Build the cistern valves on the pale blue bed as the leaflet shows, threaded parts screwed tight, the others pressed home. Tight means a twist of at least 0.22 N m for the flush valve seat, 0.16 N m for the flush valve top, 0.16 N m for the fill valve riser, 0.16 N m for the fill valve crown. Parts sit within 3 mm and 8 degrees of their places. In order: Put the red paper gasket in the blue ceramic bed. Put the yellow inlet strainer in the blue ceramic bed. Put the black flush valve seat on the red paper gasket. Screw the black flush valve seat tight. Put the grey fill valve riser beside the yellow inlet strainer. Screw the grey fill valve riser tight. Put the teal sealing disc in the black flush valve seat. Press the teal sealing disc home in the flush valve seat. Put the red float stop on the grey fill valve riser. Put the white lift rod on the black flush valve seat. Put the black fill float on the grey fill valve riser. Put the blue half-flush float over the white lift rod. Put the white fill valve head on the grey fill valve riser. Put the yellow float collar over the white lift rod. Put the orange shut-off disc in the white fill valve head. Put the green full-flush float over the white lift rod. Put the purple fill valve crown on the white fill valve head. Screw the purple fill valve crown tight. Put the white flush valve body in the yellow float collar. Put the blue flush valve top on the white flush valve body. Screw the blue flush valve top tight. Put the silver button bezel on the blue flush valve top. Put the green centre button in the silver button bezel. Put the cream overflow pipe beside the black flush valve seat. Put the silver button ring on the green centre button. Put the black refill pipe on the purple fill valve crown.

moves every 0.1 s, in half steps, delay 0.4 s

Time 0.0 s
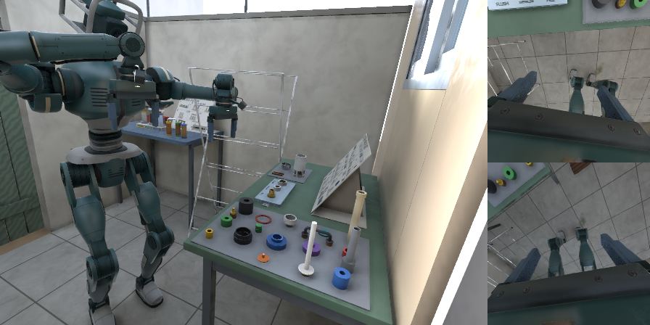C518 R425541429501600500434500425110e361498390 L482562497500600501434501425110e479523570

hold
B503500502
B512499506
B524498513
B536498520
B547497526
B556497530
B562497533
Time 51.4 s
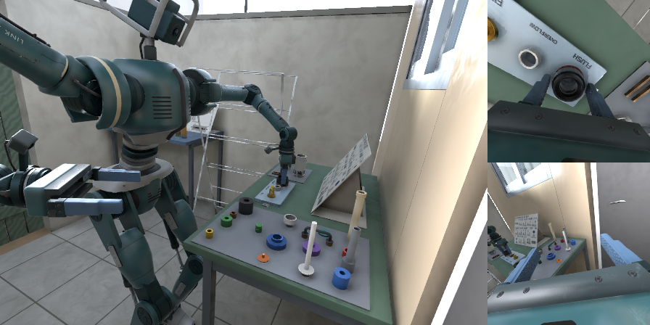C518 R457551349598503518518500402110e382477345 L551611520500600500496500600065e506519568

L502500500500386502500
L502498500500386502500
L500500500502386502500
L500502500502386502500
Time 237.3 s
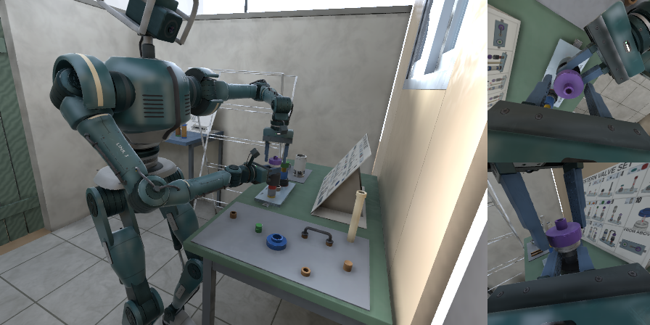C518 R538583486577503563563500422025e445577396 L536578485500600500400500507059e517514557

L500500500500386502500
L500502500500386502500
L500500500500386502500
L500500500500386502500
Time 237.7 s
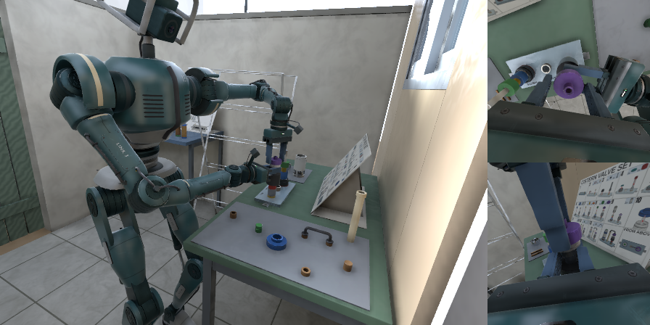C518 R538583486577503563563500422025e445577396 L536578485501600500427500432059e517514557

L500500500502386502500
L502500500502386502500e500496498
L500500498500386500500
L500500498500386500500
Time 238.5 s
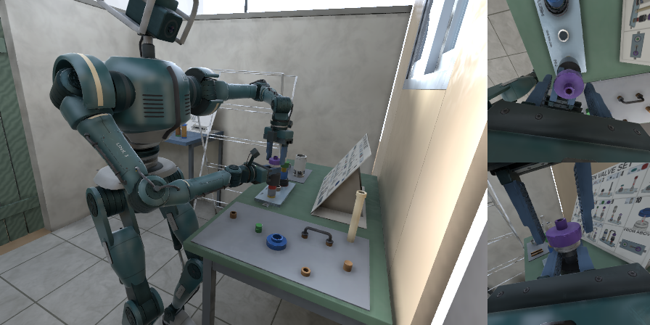C518 R538583486577503563563500422025e445577396 L536578485500600500574500432059e517514557

hold
L500502500500500500460
L500502500500502500460
L500500500500502500460
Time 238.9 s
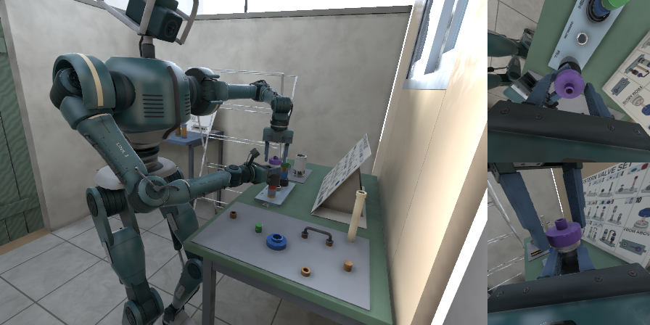C518 R538583486577503563563500422025e445577396 L536578485500600500599500487059e517514557

L500500500500500500460
L500500500500508500490
L500500500500546500490e498492498
L500500500500586500490
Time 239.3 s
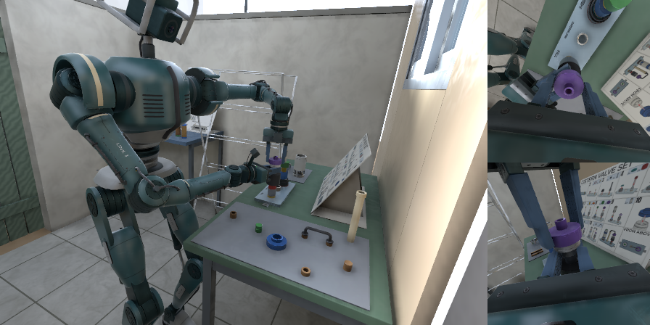C518 R538583486577503563563500422025e445577396 L536578485500600500599500487049e517514557

L500500500500608500500
L500500500500614498500
L500500500500614498500
L500500500500614498500
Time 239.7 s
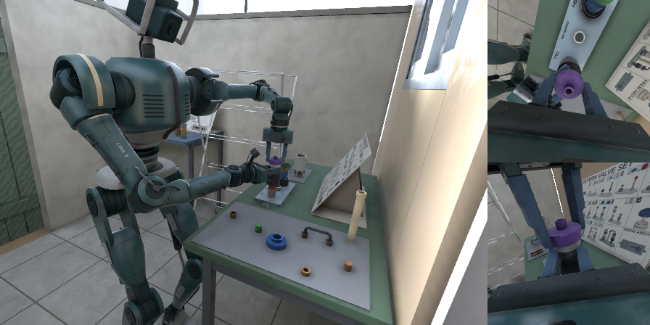C518 R538583486577503563563500422025e445577396 L536578485500600500594500466048e517514557

L500500500500614500500
L500500500500614500500e500496498
L500500500500614498500
L500500500498614498500
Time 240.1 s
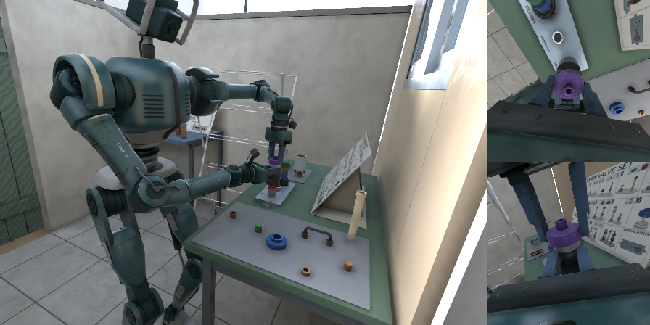C518 R538583486577503563563500422025e445577396 L536578485500600500541500409048e517514557

L500500500498614500500
L500500500500614500500
L500500500500614500500e498494502
L500500500500614498500
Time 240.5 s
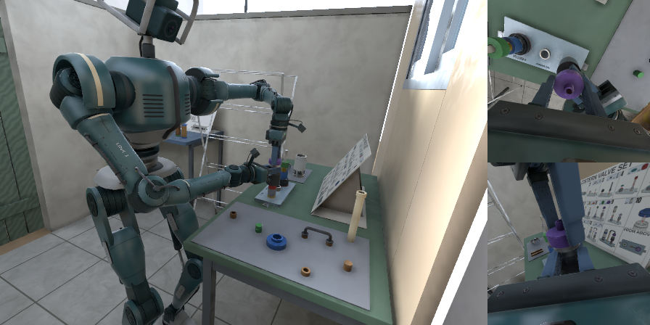C518 R538583486577503563563500422025e445577396 L536578485500600500461501408048e518514557

L500500500500614498500
L500500500500614500500
L498500500500614500500
L498500500500614500500
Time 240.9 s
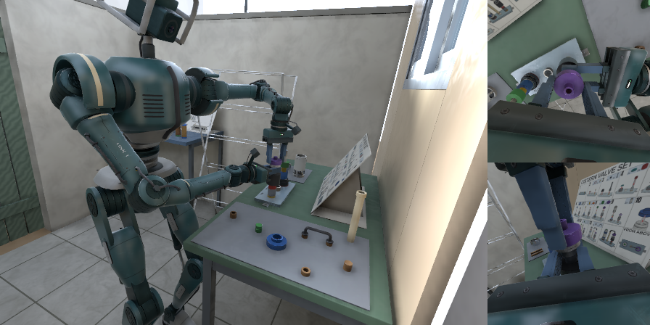C518 R538583486578504563563500422025e445577396 L536578485500600500406500466048e517514557

L498500500500614500500e500498498
L498500500500614500500
L498500500498616500500
L498500500500614500500
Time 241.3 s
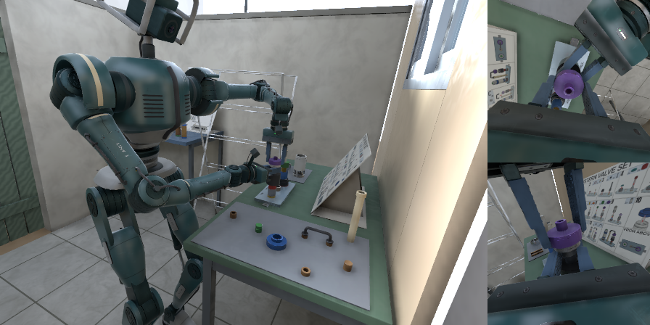C518 R538583486578503563563500422025e445577396 L536578485500600500411500545048e518514557

L498500500500614500500e498494502
L498500500500614500500
L498500500500614500500
L498500500500614500500
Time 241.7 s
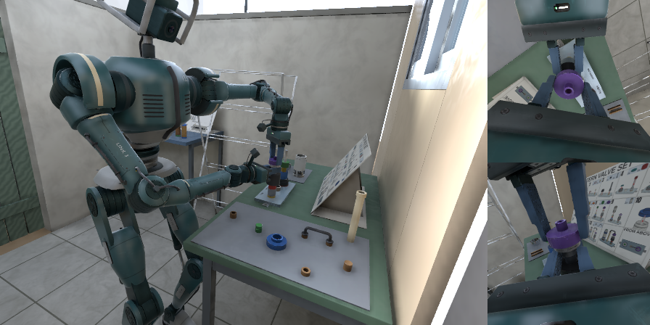C518 R538583486577503563563500422025e445577396 L536579485500600500473500596048e517514557

L498500500500614500500
L500500500500608500500
L500500500500570500500
hold
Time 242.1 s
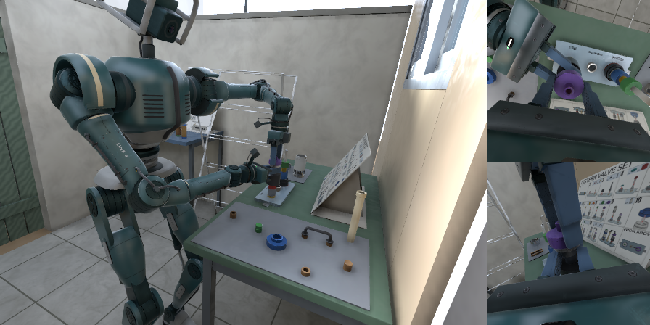C518 R538583486577503563563500422025e445577396 L536579485500600500552500586048e518514557

hold
hold
L498500500500500500511
hold
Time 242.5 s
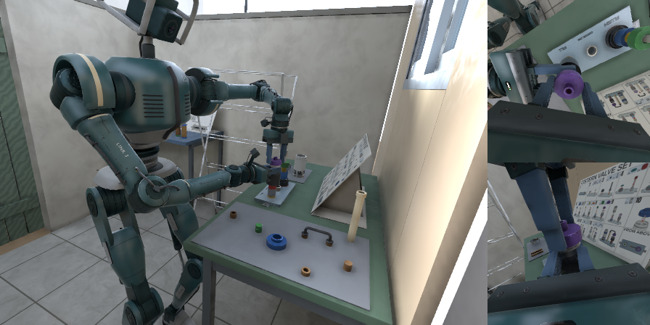C518 R538583486578503563563500422025e445577396 L536579485500600500592500540048e518514557

L500500500
hold
L502500500500476500500
L500500500500432500500e498494502
L500500500500398502500
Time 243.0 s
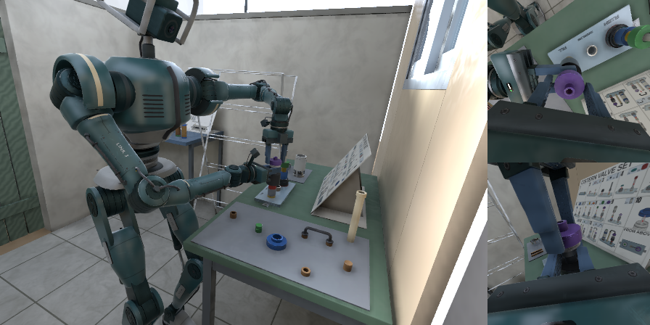C518 R538583486578503563563500422025e445577396 L536579485500600500592500540059e518514557

L500500500500388502500
L500502500500386502500
L500502500500386500500
L500500500502386502500
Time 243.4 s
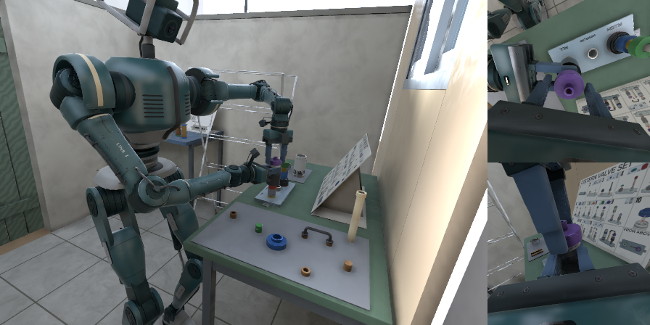C518 R538583486578503563563500422025e445577396 L536579485500600500581500559059e517514557

L500500500502386502500e500494498
L502500498500386502500
L502500498500386500500
L500500502502384502500
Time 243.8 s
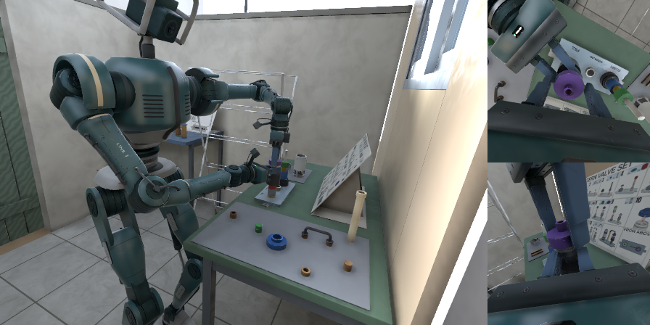C518 R538583486577503563563500422025e445577396 L536579485500600500513500599059e517514557

L500500500502386502500
L500500500500386500500
L500500500500386500500e498496502
L500500500500386502500
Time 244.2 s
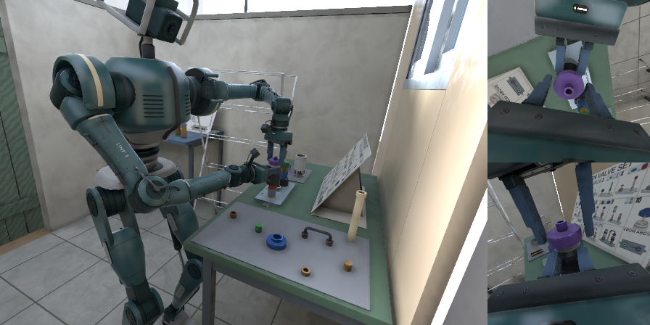C518 R538583486577503563563500422025e445577396 L536579485500600500436500577059e517514557

L500500498500386502500
L500502500500386502500
L500500500500386502500
L500500500502386502500
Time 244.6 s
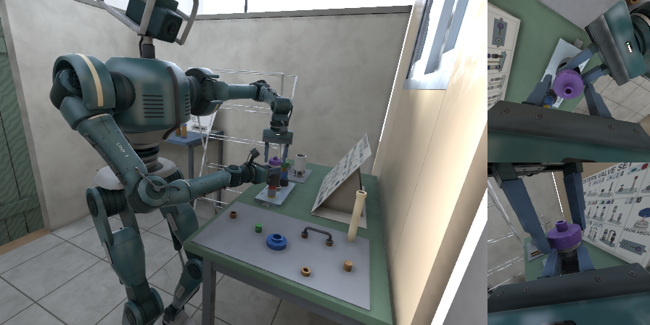C518 R538583486577503563563500422025e445577396 L536579485500600500400500505059e517514557

L500500500502386502500e501494496
L500500500500386500500
L500500500500384500500
L500500500500384502500
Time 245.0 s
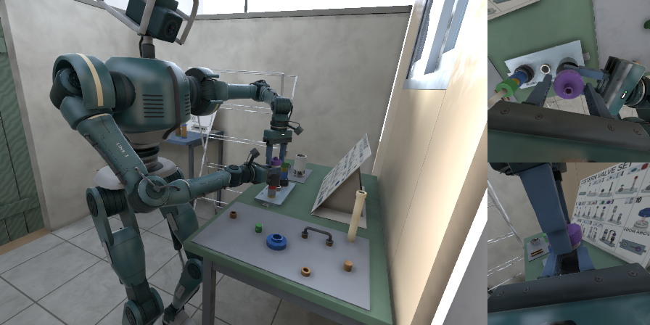C518 R538583486577503563563500422025e445577396 L536579485500600500428500431059e517514557

L502500500500386502500
L500500500500386502500
L500500500500386502500
L500500500500386500500e498494498
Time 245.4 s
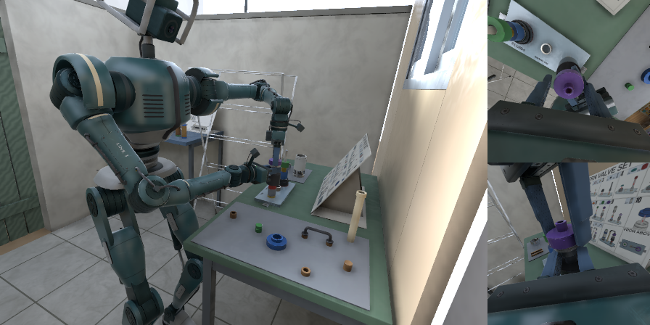C518 R538583486577503563563500422025e445577396 L536579485500600500502500400059e517514557

L500500500500386500500
L500500498500410500500
L500502500500454502500
hold
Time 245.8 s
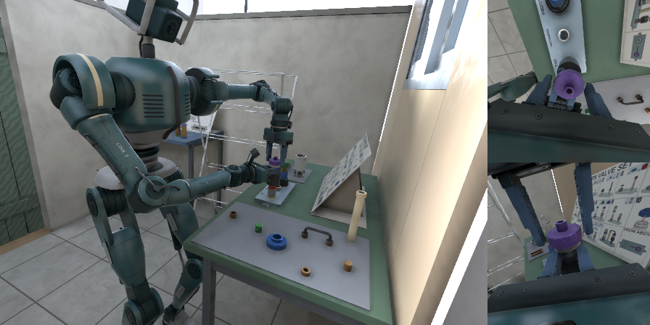C518 R538583486577503563563500422025e445577396 L536579485500600500575500434059e517515557

hold
L500500500500500500460
L500500500500500500460
L500500500500500500460
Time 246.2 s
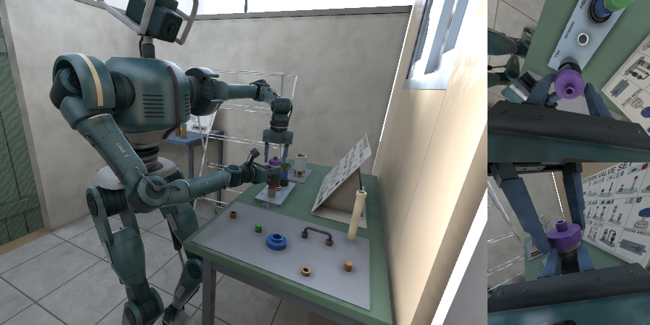C518 R538583486577503563563500422025e445577396 L536579485500600500599500489059e517514557

R502500498 L500500500500502500460
L500500500502500500490
L500500500502500500490
L500500500500524500490
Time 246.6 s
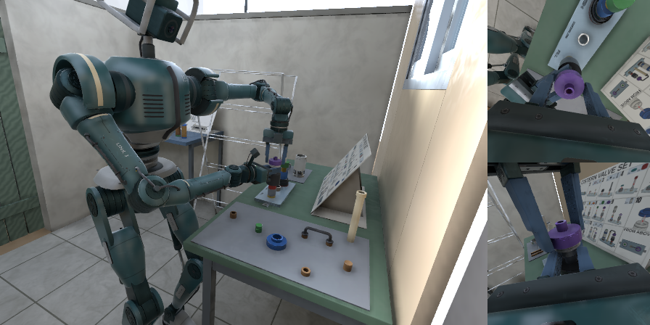C518 R538583486577503563563500423025e445577396 L536579485500600500599500489049e517514557

R502500498500502500500 L500500500498568500500
L500500500500602500500
L500500500500612498500
L500500500500614498500
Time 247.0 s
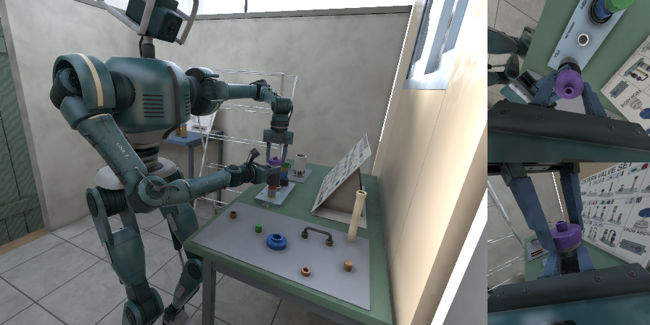C518 R538583486577503563563500423025e445577396 L536579485500600500599500489048e518514557

L500500500500614500500e498494502
L500500500500614500500
L500500500500614498500
L500500500498614498500
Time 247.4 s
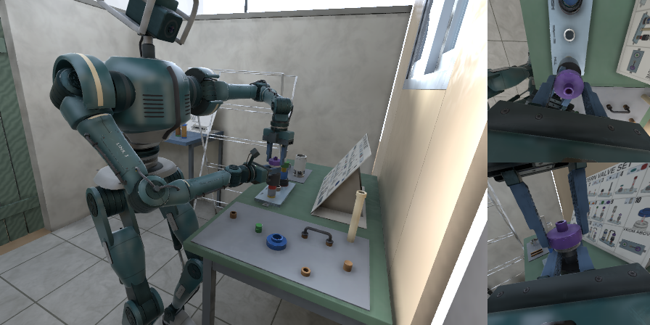C518 R538583486578503563563500422025e445577396 L536579485500600500575500433048e518514557

L500500500498614500500
L500500500500614500500
L500500500500614498500e498494502
L500500500500614498500
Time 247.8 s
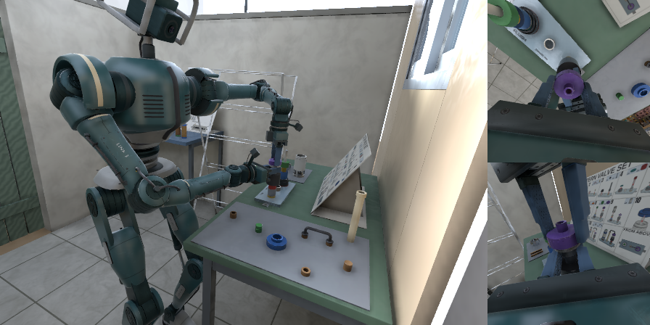C518 R538583486578503563563500422025e445577396 L536579485500600500502500400048e518514557

L500500500500614500500
L500500500500614500500
L500500500500614500500
L500500500500614500500
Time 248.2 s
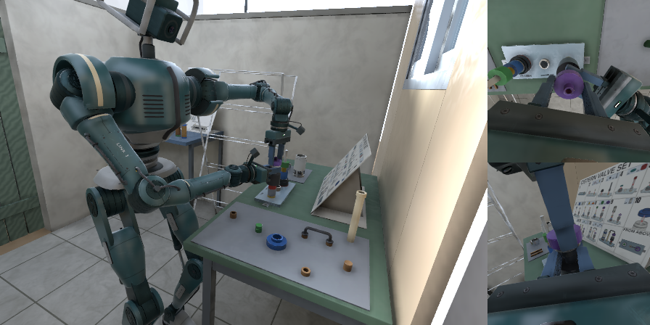C518 R538583486578503563563500422025e445577396 L536579485500600500428500430048e517514557

L500500500498614498500e498498500
L500500500498616498500
L500500500500614500500
L500500500500614500500
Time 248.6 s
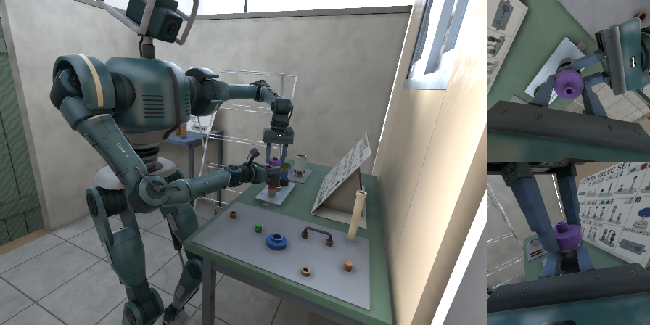C518 R538583486578503563563500422025e445577396 L536579485500600500400500505048e518514557

L500500500500614498500
L500500500500604498500e498494502
L500500500500586500500
L500500500500568500500
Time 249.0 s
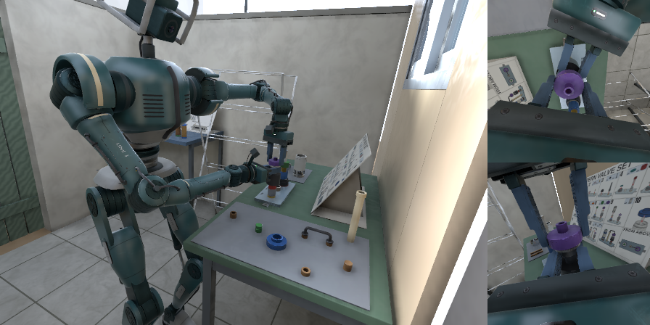C518 R538583486578503563563500422025e445577396 L536579485500600500435500576048e518514557

L500500500500554500500
L500500500500536500500
hold
hold
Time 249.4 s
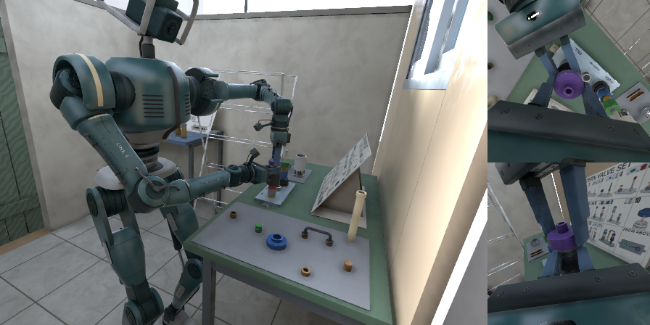C518 R538583486578503562562500422025e445577396 L536579485500600500503500600048e518513557

hold
R502502498 L500500500500502500514
R502506498
hold
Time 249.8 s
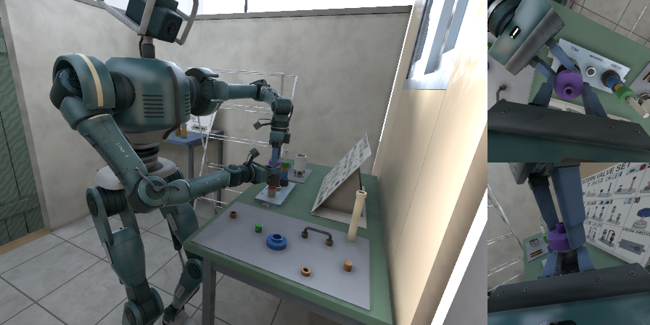C518 R538583486578503562562500422025e445577396 L536579485500600500528500596048e518514557

hold
hold
R502506498500500502531 L500482500
L500462500
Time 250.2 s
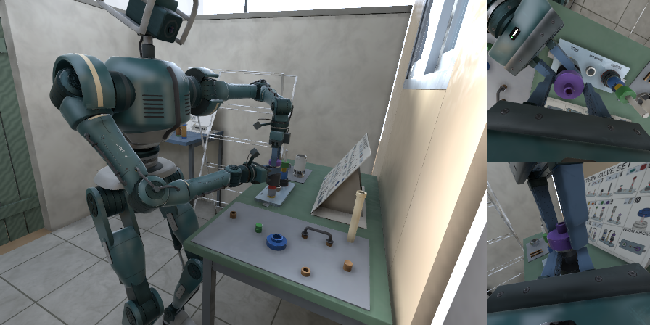C518 R538583486578503563563500422025e444577396 L536579485500600500528500596061e518514557

L500452500
L500456502
L500474500
L500490500
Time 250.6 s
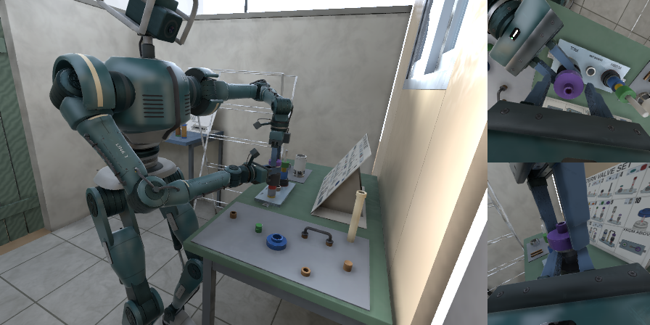C518 R538584485578503563563500422029e444577396 L536578485500600500529500596062e518514557

hold
L500500500
R496500497 L504500503
R482500486 L514494521500488500500
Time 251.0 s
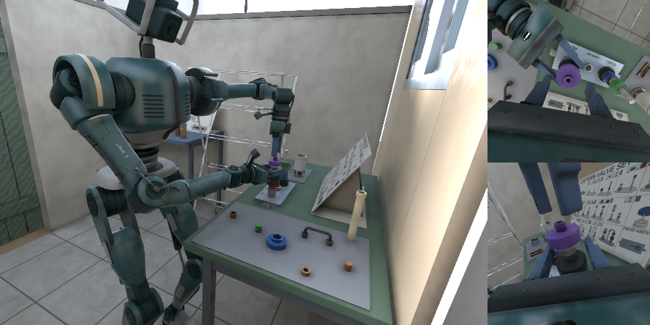C518 R539584485578503563563500422056e444577396 L536570485500600500529500596062e517513558

R467498475e477508464 L526488542500474500500
R453498463e466510450 L533490556500466500500
R445496452 L538496563500462500511
R449490432500504498500 L539500566500462498500
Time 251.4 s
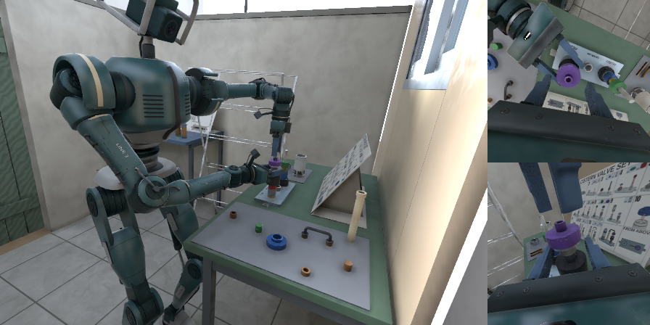C518 R538584485578504563563500422056e444577396 L536569485500600500529500596062e517512558

R457482415500510498500 L540502564500462498500
R457478401500512500500 L540502564500462500500
R456476397500512500500e439484420 L540502564500460500500
R454476396500514500500e428484426 L539506566502460500500
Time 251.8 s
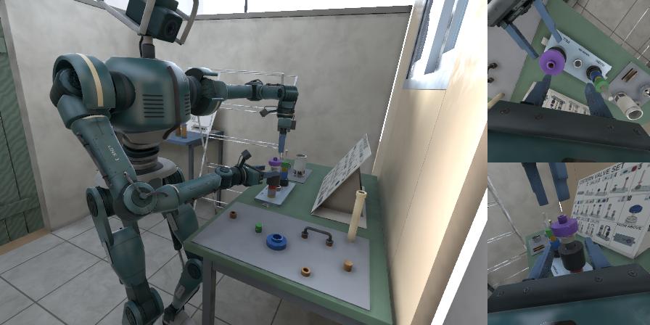C518 R529584478578504563563500422056e438578386 L542568496499600500507500600063e510515564

R452474398500514500500e422482433 L539508566502462500500
R450474397500514500500e418478436 L540514564500462500500
R450476397502514498500e410476442 L540520564500462500500
R448476397502514498500e404470449 L540522564500462498500
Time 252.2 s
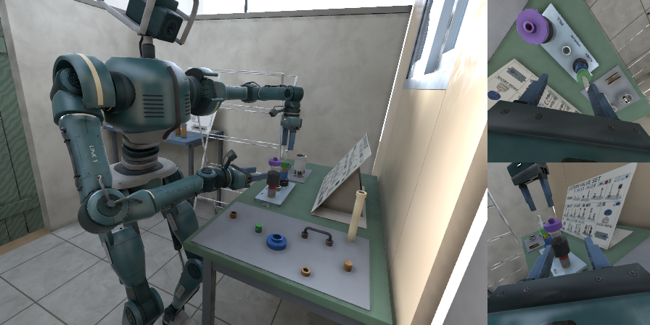C518 R520580458583504556556500417056e428576368 L550568509500600500479500598073e504518569

R446474399500514498500e399466456 L539522566500462498500
R443474402500514500500e393462463 L540524564500460500500
R443476402500514500500 L540524564500460500500
R441476402500514500500 L540522564500462500500e503504495
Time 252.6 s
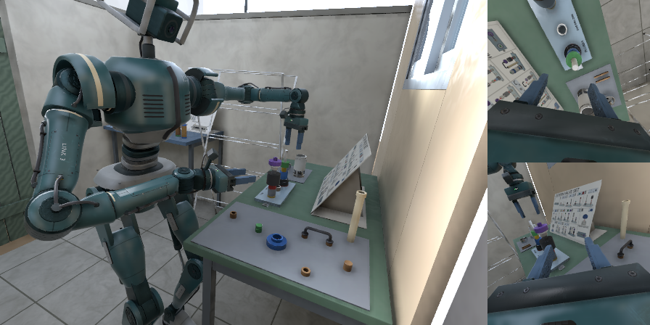C518 R509575437588504548548500412056e411571355 L558571523499600500453500588073e501520571

R439476403500514498500 L538522563500462500500
R438476405502514498500 L540522562500462498500
R438478407502514498500 L538524561500464500500
R439480410500514500500 L535520556500466500500
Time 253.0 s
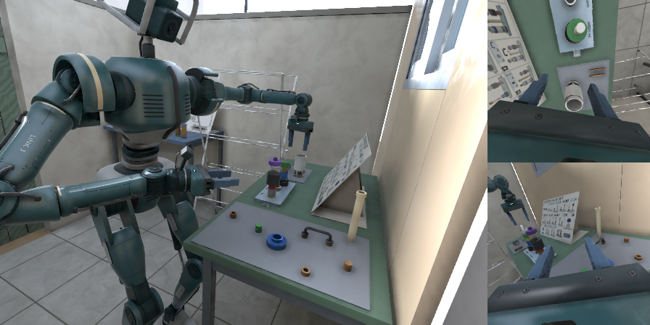C518 R497569416592504539539500408056e390562346 L566576537500600500430500571073e500520571

R439480413498514500500 L530518549500470500500
R436478415500512500500 L520512533502480498500
R433478412500512500500 L509506514
R429476411500514498500e515310485 L504500503
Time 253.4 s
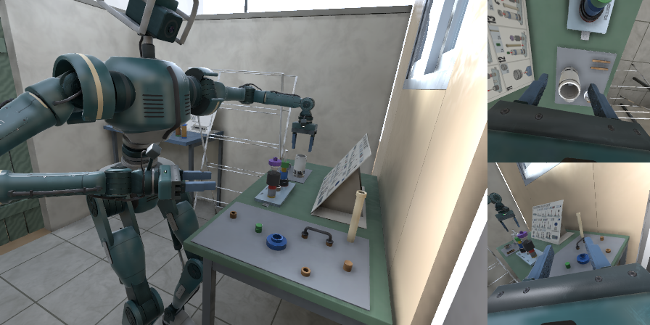C518 R484564397595503530530500405056e366550346 L574581550500600499413500549073e502520570

R425476411500514498500e525332505 L500500500500500500500
R423474408500514498500e526358520
R423474410500514498500e527384526
R422476412500514498500
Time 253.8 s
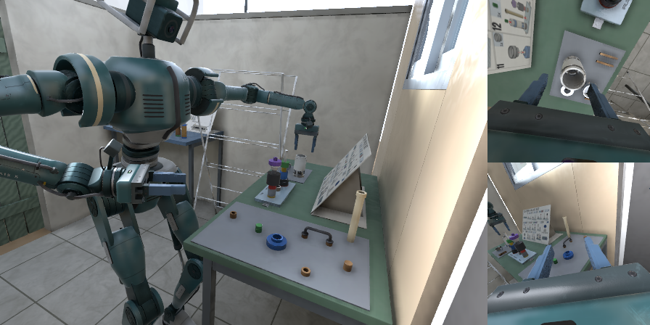C518 R471560379598504521521500402056e357519342 L578583557500600500407500536073e505519568

R420476414500514498500
R428478424500514500500
R441482439500510500500
R463490462500506498500
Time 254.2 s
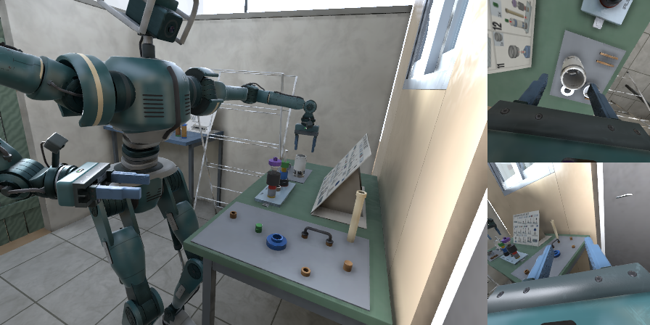C518 R455555361599504512512500401056e363488345 L578583557500600500407500536073e505519568

R483498482
hold
R500500500
hold
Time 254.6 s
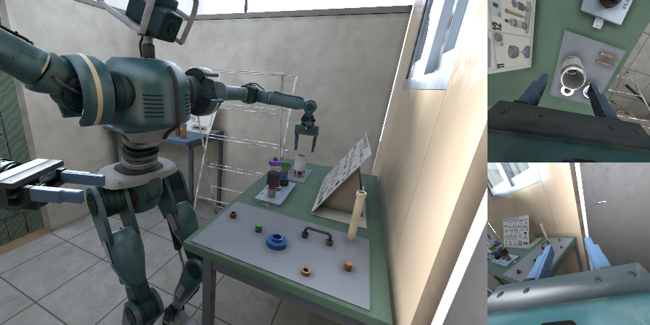C518 R440550346600504504504500400056e365476351 L578583557500600500407500536073e505519568

L495506505
L490514510
L487526514
L490536510
L493534505
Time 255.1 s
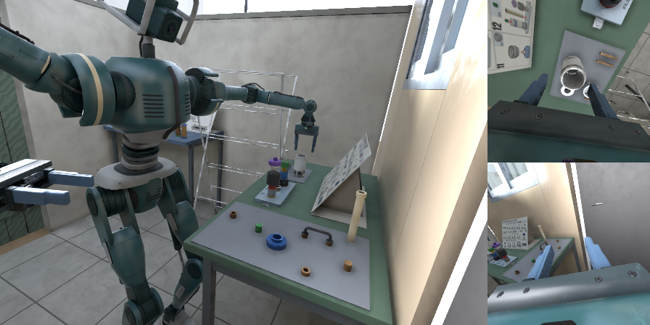C518 R438550344600503503503500400056e365476351 L578583557500600500407500536073e505519568

L498526502500500500460
L500516500500500500460
L500508500500500500460
L500504500500500500460
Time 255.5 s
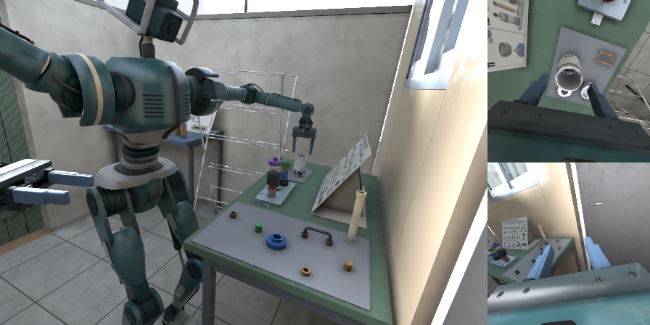C518 R438550344600503503503500400056e365476351 L576588559500600500407500536073e503519569

L500502500500500500490
L500502500500500500490
L500502500500500500490
hold
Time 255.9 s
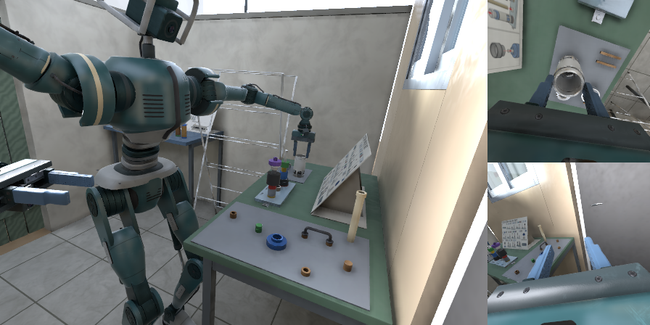C518 R438550344600503503503500400056e365476351 L576592560500600500407500536051e504519569

hold
L497480495
L492456488
L481432472
L471420455e475512513
L463414443e477516512
L460414436
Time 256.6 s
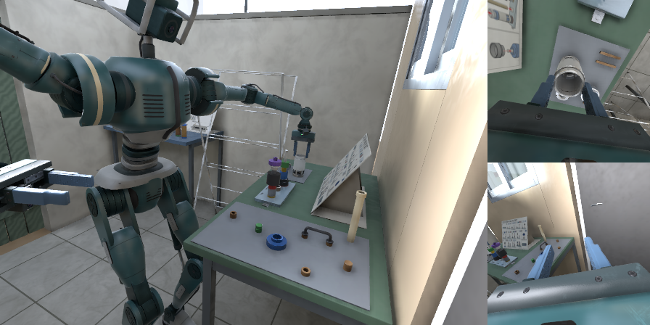C518 R438550344600503503503500400056e365476351 L576591559500600500407500536050e503519569

L460416436
L460416436
L460416436
L458418436
